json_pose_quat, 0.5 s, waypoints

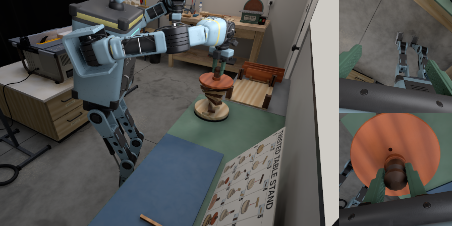R 549 -21 248, 0 0 -100, 79 -61 0, 33. L 306 238 351, 1 0 -100, 0 -100 0, 110. Base. Camera 422 -1058 687, -9 82 -57, 99 13 3
{"right": {"position": [0.549, -0.021, 0.248], "rotation": [0.001, 0.897, 0.441, 0.002], "gripper": 0.033}, "left": {"position": [0.306, 0.238, 0.351], "rotation": [0.001, -1.000, 0.000, -0.003], "gripper": 0.110}, "base": [0.000, 0.000, 0.000]}

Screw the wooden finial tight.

{"right": {"position": [0.548, -0.023, 0.248], "rotation": [0.002, 0.997, -0.079, 0.001], "gripper": 0.023}, "left": {"position": [0.305, 0.237, 0.351], "rotation": [0.001, -1.000, 0.000, -0.004]}}
